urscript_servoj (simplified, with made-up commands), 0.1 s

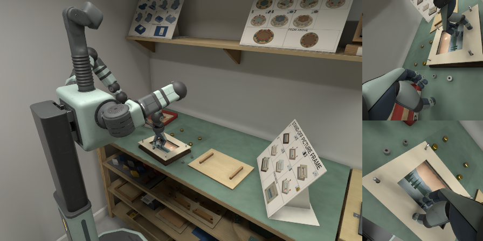R joints 102 3 56 102 55 0 11, 380 1 906, -53 5 -85, 84 -4 -53, 13, tips 13 28 104, 20 54 106, 5 53 106, -8 34 54. L joints 136 41 2 126 -4 13 -69, 434 235 969, 0 1 -100, -83 56 0, 32, tips 13 -17 104, 20 -62 105, 6 -61 105, -8 -33 56. Torso joints 827. Base. Camera -276 -909 1617, 62 65 -43, 72 -69 -1
right: servoj([1.7773, 0.0479, 0.9741, 1.7770, 0.9545, -0.0023, 0.1848])
right: rq_move(214)
right: set_thumb([0.013, 0.028, 0.104])
right: set_index([0.020, 0.054, 0.106])
right: set_middle([0.005, 0.053, 0.106])
right: set_ring([-0.008, 0.034, 0.054])
left: servoj([2.3682, 0.7119, 0.0347, 2.1979, -0.0761, 0.2304, -1.2011])
left: rq_move(155)
left: set_thumb([0.013, -0.017, 0.104])
left: set_index([0.020, -0.062, 0.105])
left: set_middle([0.006, -0.061, 0.105])
left: set_ring([-0.008, -0.033, 0.056])
set_torso([0.827])
set_base([0.000, 0.000, 0.0000])

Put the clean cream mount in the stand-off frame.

right: servoj([1.7763, 0.0468, 0.9717, 1.7685, 0.9524, -0.0039, 0.1794])
right: rq_move(198)
right: set_thumb([0.013, 0.024, 0.104])
right: set_index([0.020, 0.057, 0.106])
right: set_middle([0.005, 0.056, 0.106])
left: rq_move(154)
left: set_middle([0.005, -0.061, 0.105])
